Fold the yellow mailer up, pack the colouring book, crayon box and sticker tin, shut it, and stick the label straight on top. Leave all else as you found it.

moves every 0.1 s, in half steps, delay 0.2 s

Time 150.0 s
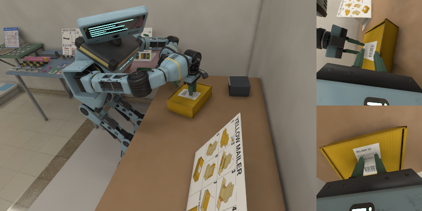C538 R529657472500600500441500419031e467607429 L514651494535535413468592524030e510632617

R496526504 L569476564513500516500
R499522501 L572482561511500514500
R500512500 L572484561510500516500
R500508500 L567484555509500514500
R497492503 L540490534
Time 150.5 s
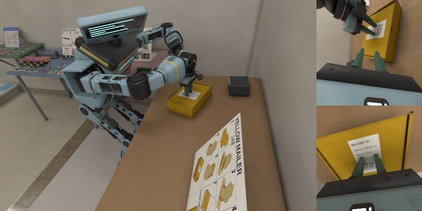C538 R525661475500600500441500420031e466609427 L531643512527551418454581535030e502612633

R492476506 L513498510503500503500
R473472518
R459484530e494488492
R466506525e496496493
R482524513
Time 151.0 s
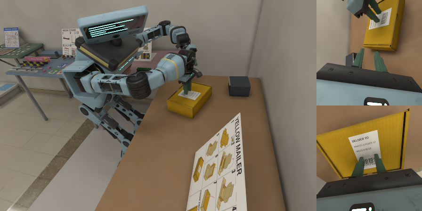C538 R521657478500600500441500419031e465607426 L541640520524556420448577538030e500610635

R493530504
R499524501
R500514500
R500508500 L500500500
R500492500
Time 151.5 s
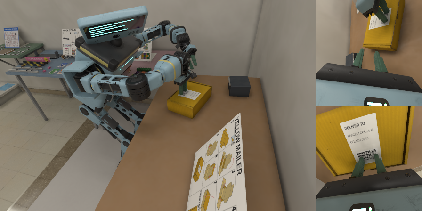C538 R518661481500600500441500420031e465609425 L540640520524556420448577538030e500610635

R497466497
R486430480
R470408459e473450462
R459412436e458454443
R452428424e448466436
